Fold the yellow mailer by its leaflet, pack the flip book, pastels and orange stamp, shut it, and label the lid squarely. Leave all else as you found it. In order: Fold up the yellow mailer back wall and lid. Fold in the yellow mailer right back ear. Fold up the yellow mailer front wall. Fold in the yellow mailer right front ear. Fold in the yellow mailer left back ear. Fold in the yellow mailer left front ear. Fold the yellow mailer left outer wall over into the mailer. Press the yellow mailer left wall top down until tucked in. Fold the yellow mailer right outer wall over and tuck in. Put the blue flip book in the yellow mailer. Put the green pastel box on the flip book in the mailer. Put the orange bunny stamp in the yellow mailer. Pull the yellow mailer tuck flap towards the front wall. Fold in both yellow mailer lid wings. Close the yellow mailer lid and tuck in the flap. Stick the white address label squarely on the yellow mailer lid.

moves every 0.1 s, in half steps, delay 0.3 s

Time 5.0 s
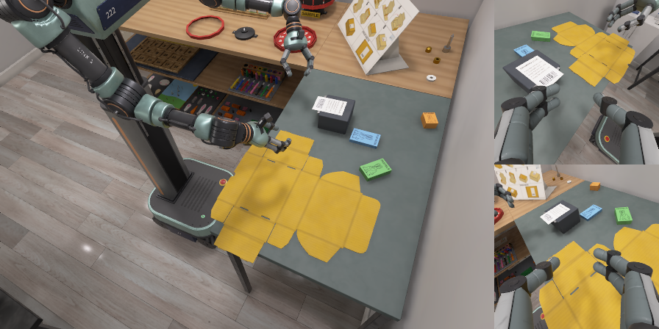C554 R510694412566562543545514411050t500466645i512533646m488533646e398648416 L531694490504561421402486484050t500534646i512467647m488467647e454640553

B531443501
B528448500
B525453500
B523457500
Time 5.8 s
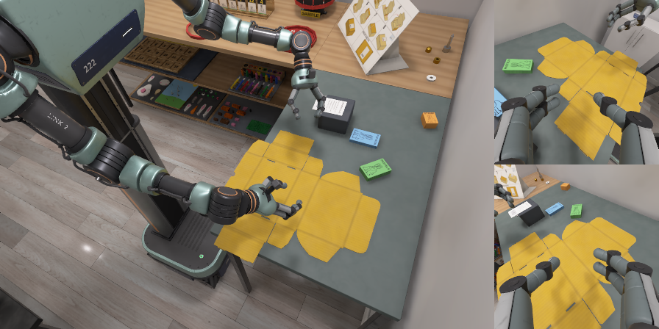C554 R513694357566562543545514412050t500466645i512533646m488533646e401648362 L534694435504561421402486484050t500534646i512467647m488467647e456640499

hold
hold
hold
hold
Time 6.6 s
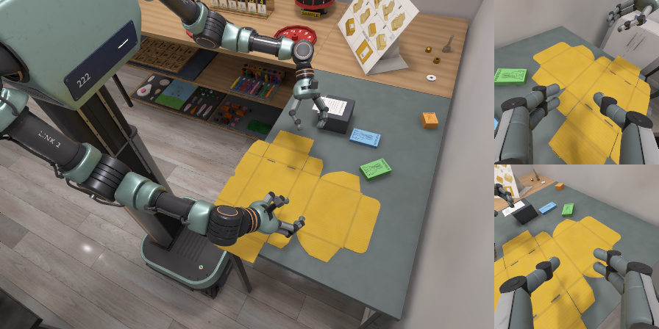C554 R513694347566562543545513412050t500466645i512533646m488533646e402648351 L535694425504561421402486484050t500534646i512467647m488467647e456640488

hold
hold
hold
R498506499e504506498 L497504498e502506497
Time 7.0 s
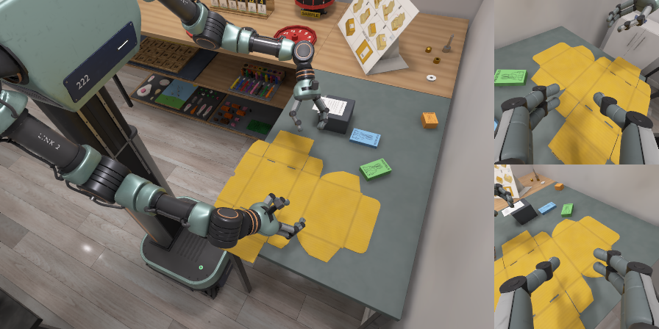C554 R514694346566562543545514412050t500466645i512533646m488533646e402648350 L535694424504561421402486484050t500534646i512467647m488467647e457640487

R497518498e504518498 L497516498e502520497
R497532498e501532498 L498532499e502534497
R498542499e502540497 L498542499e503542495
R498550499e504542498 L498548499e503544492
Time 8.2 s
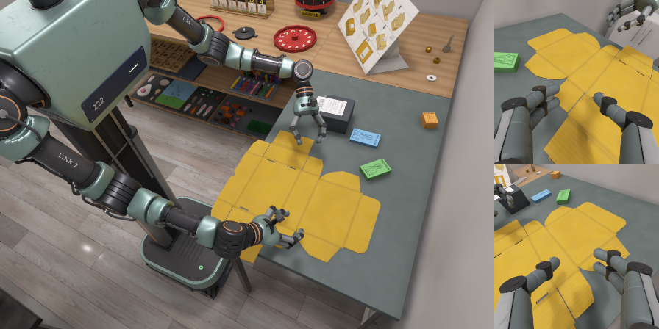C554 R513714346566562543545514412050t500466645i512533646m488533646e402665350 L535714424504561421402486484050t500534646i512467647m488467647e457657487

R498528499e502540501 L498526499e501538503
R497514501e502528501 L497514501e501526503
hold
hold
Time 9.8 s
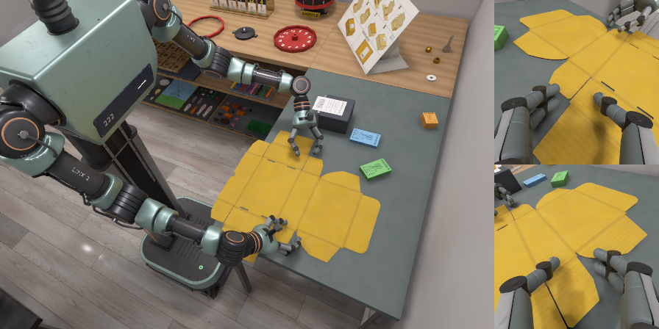C554 R512730347566562543545513412049t500466645i512533646m488532646e401678350 L534730426505561421402487484049t500534646i512467647m488468646e456670486

R499502521 L471502489m500499501
R499502513m500501501 L473502490
L482502495
Lm500502500
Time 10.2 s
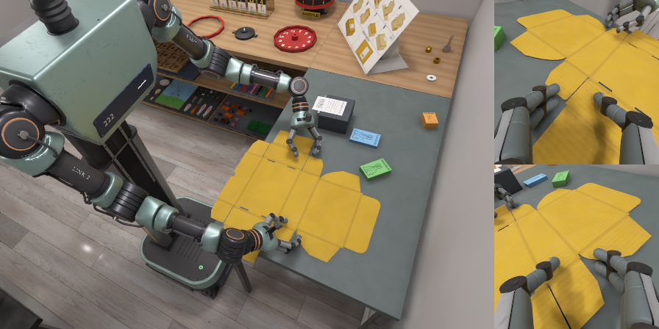C554 R512730349566562543545513412050t500466645i512533646m488534646e401678352 L531730425505561421402487484051t500534646i512467647m488466646e455671487

R498504503m500499500 L496504500
Lm500503500
R493504503 L491504499501502503500m500504500
R477502499502500501500 L474504493
R454504497502502501500 L455504488501502503500
R440504502m500499500 L442504487501502503500m500505500
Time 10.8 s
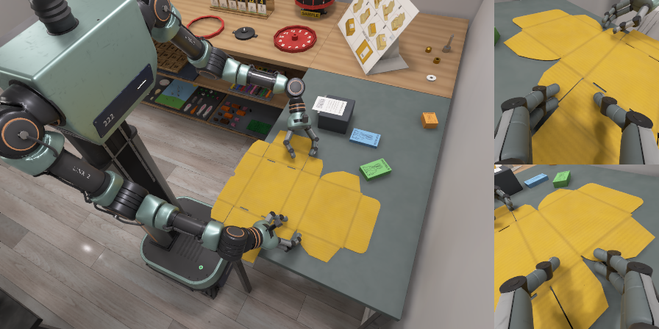C554 R512730350566562542545513411050t500466645i512533646m488534647e401678353 L529730424505561421402487484051t500534646i512467647m488465647e452671488

R435506508503502502500 L439504487
R436506504503504502500m500498500 L440502486501502503500m500506500
R436508497 L441504484501504503500
R438508493 L443504482
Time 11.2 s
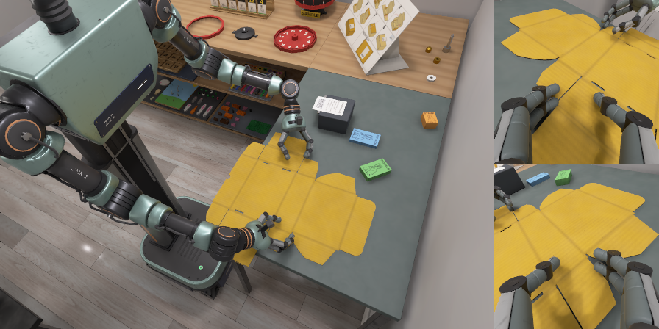C554 R505730350567561542544513411050t500466645i512533646m488534647e394680355 L523730422504561421402488485051t500534646i512467647m488465647e446672490

R442508494503500502500m500495500 L447502483m500507500
R460508500m500494500 L462502490m500507499
R481508507 L476504497m500508499
R494508510m500493500
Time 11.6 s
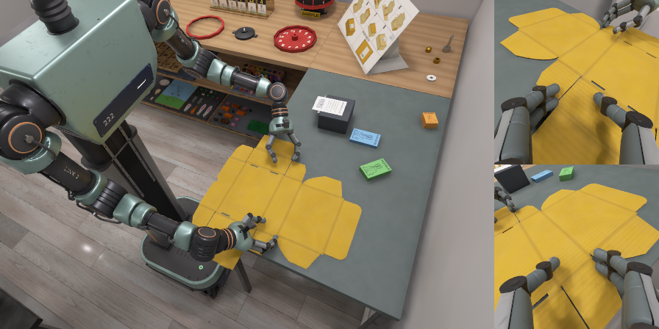C554 R493730349568561540542512410051t500466645i512533646m488536647e382681357 L511730419503562422402488486051t500534646i512467647m488465647e438673493

Rm500492500 L492502497
R495508508505500503500m500491500
Rm500490500
Rm500489500 Lm500508500
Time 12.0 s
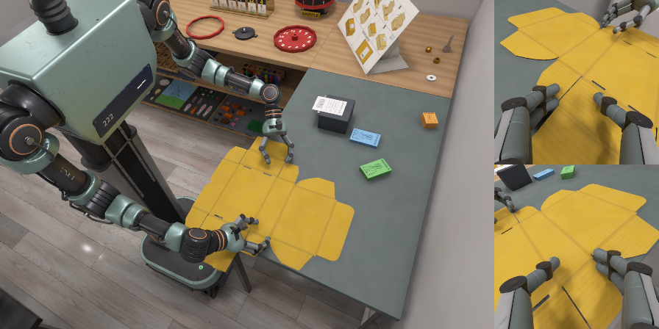C554 R489730349568561540542512410052t500466645i512533646m488537647e378682358 L507730418503562422402488486051t500534646i512467647m488466646e434673494

R489510510m500488499
R485510512
R481510514m500487499
R481510514m500486498
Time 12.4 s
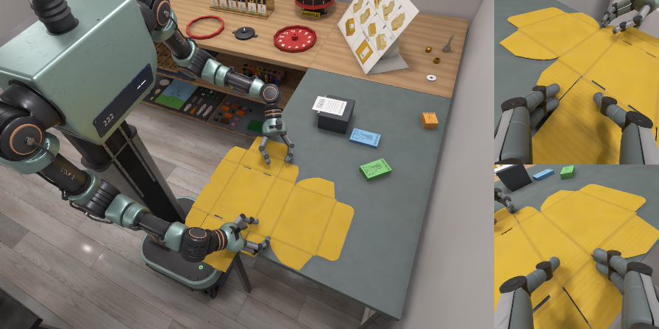C554 R489730349569561540541512410052t500466645i512533646m488537647e377682358 L506730419503562422402488486051t500534646i512467647m488466646e434673494

Rm500485498
Rm500484498
Rm500484498
Rm500483497
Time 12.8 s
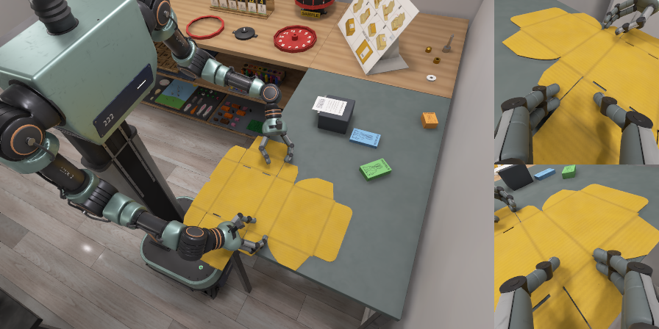C554 R487730350569561540541512410052t500466645i512533646m488537647e375682359 L506730419503562422402488486050t500534646i512467647m488467646e434673494

R494506510t500504500i500496500m500492499 L494498494499504502500t500501500i500499500m500506500
R494488506507500504500i500498500m500495499 L490480489m500505500
R499468497512500508500t500511498i500492499m500491499 L481462481496506500500
R506464475522502510500t500520494i500484497m500485497 L454468468493512493500m500499500
R506478457534506517500t500521493i500483496m500484496 L425488457491518487500m500496500
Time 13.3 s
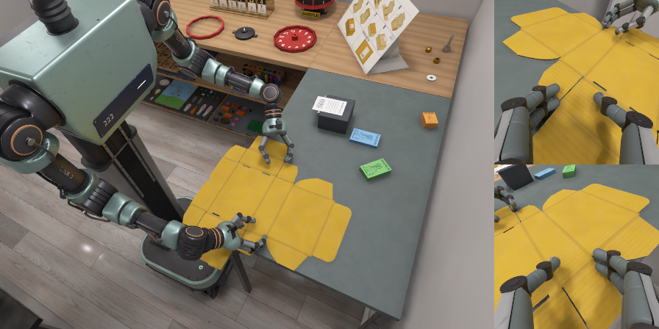C554 R486730350568561540541513410049t500468645i512531646m488535647e375682359 L506730419502562422402487487050t500534646i512467647m488468647e434673494

R504490446541508521500t500494502i500503501m500501501 L410498447491520485500m500495500
R504492441544508521500 L408500443491522485500m500496500
R504492441544508521500 L405502444491522485500
R505494444543508523500 L406504447491522485500
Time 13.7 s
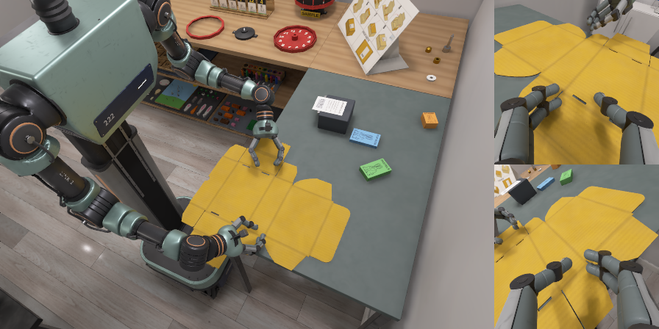C554 R488724345563560549536534413014t500487640i512517644m488519644e378682351 L495725411498558419400493497050t500535646i512466647m488469647e428674494

R506494447543508523500 L409504449491522485500
R507494445543508523500 L411504450491522485500
R507494445543508523500 L425510457491518487500
R506494449539508520500 L443514466494514491500
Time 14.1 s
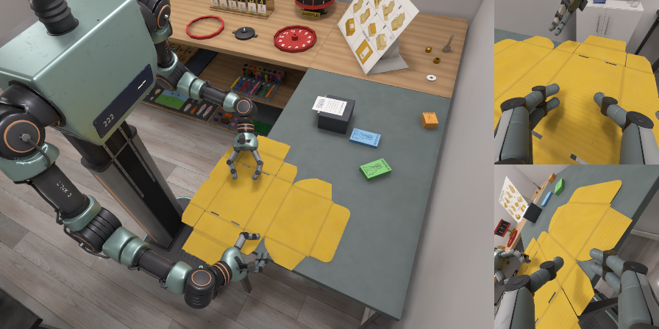C554 R489723332557551564523565428039t500472645i512527646m488528646e385680333 L475726398492553416401506513051t500535646i512466647m488467646e412677484

R503496469523506512500 L469524482498508496500
R499498490508502505500 L488530497499504497500
L498520503
L500506504
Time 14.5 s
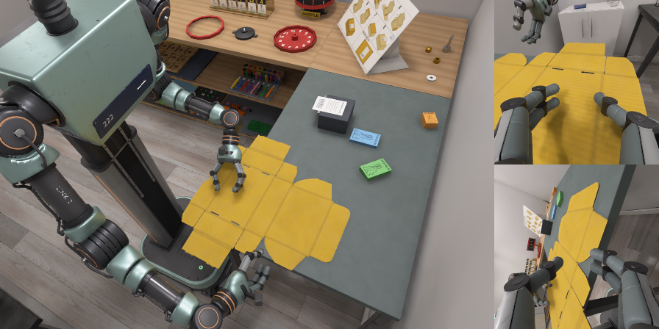C554 R491722321554539575507586450039t500471645i512528646m488528646e396673320 L460728389486550415404515524051t500535646i512466647m488466646e400677473

R498500503
hold
hold
Lt500501499
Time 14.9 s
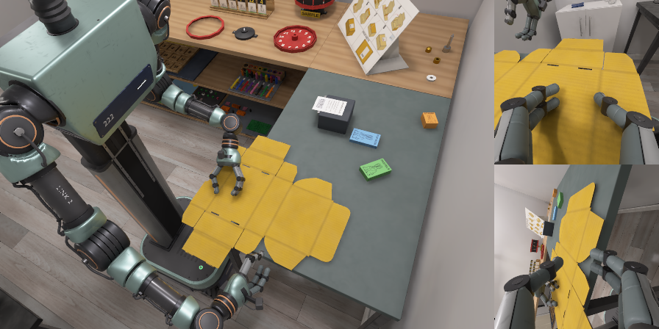C554 R491722321554538575506587451039t500471645i512528646m488528646e397672319 L460732389486550415405516525051t500535646i512466647m488466646e400677471

R501498503
hold
hold
Lm500499500
hold
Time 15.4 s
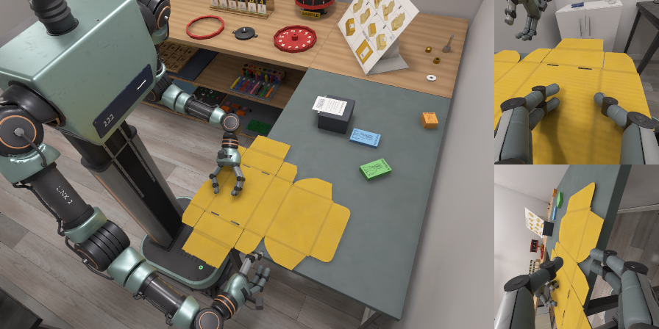C554 R491722321554539575506587451039t500471645i512528646m488528646e397672319 L460732389486550415405516525052t500535645i512466647m488466646e400677471

Lt500501501
L499500502498500496500
L498502503495500490500
L495502504491500485500
L493504503490500482500
L493504503490500482500
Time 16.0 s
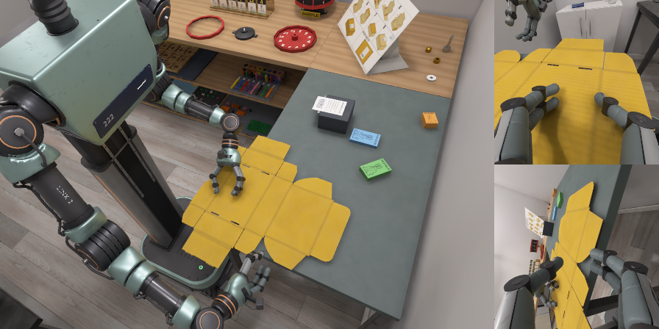C554 R491722321554539575506587451039t500471645i512528646m488528646e398672319 L460732389487549414405518525053t500536645i512466647m488466646e400677471

L496502502490500482500
L496502502490500482500
L496502502490500482500t500499500
R505498515501500498500 L496502502493500486500t500499500
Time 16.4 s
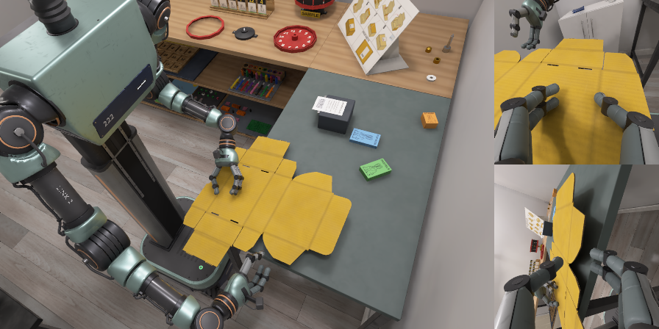C554 R491722321554539575506587451039t500471645i512528646m488528646e397672319 L459732390492545411408532524052t500535646i512466647m488466646e397676473

R517500537506500494500
R526500552510500492500
R530500557510500492500
R530500557510500492500
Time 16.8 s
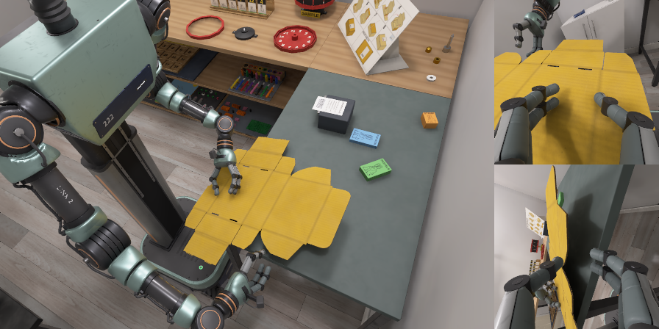C554 R492722323554537575507587452039t500471645i512528646m488528646e398672320 L459733390497540408412543521052t500535646i512466647m488466646e395675474

R528498556510500492500
R529498554510500492500
R528500556510500492500
R521500545506500494500t500505500i500495500m500495500 L502498501502500504500
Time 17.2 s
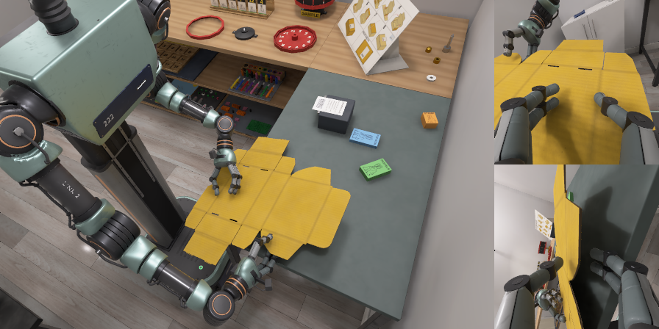C554 R498722335556528578512590459039t500471645i512528646m488528646e402673326 L459733390497540408412543521052t500535646i512466647m488466646e395675474

R509498523502500494500 L503498499507500514500
R500498504497498493500t500505500m500495500 L504496498513500520500
R497498498494498494500t500505500i500495500m500495500 L502494497514500523500t500501500
R498496499494498494500t500505500i500501500m500495500 L501494498512500522500
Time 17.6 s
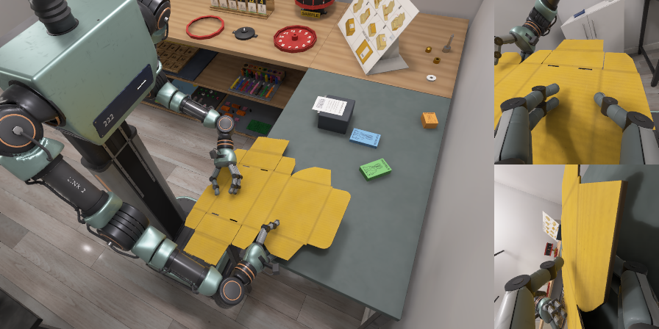C554 R504722345557521580517592464035t500474645i512526646m488526647e408672331 L459733390496541409411540522052t500535646i512466647m488466646e396675474

R497496501496498495500t500505500i500501500m500495500 L503496499512500522500t500500499
R499496502496498495500t500505500m500495500 L503500499511500524500t500499500m500501501
R499496502495500492500t500505500m500495500 L501504498512500522500t500499500
R499496502495500492500t500505500m500499500 L500510500511500519500m500500501
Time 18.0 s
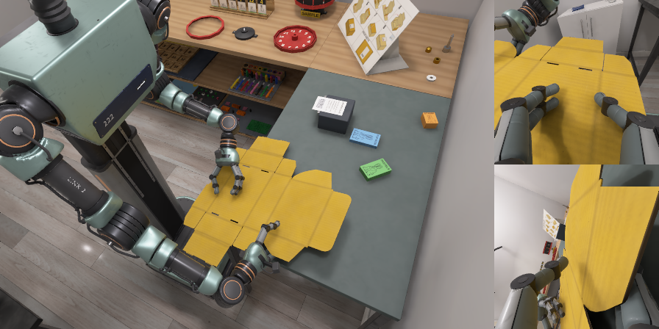C554 R503722345557520580521590462025t500480645i512523646m488520646e408672331 L460732389489548413406523525053t500535646i512466647m488466646e398676472

R500496500494498494500t500505500m500501500 L497514501511500519500
R500496500494498494500t500505500 L496516502510500518500t500501500
R500496500494498494500t500505500m500499499 Lm500499501
R492488505497498493500t500505500
